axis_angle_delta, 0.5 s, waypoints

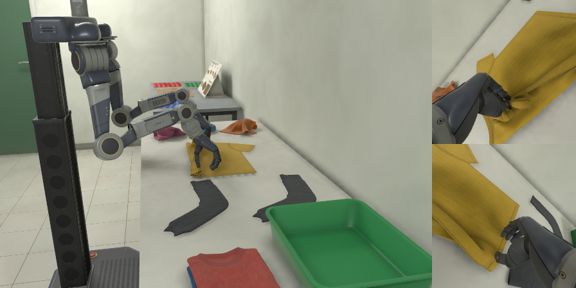R 472 -177 842, -14 1 -99, 99 -1 -14, 38, tips 15 20 124, 21 73 125, 4 73 125, -13 73 122, -28 74 109. L 492 110 849, -17 4 -99, -96 21 17, 0, tips 14 -39 124, 22 -50 126, 2 -47 124, -12 -47 122, -28 -84 110. Base. Camera 276 -1543 1377, 16 94 -31, 98 -18 -1

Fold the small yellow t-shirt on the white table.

right position: -1.7 0.8 1.3; rotation: -0.07 -0.99 -0.08 7.9; gripper: 2.2; thumb: 0.0 1.2 -0.2; index: 0.0 -0.8 -0.1; middle: 0.0 -0.5 0.0; ring: 0.0 -0.4 0.0; little: 0.0 -0.4 0.0
left position: 0.0 0.1 0.0; thumb: 0.7 -3.9 -2.3; index: -0.4 2.5 -1.4; middle: 0.3 0.9 -0.5; ring: 0.0 -0.1 0.0
base: 0.0 0.0 0.0
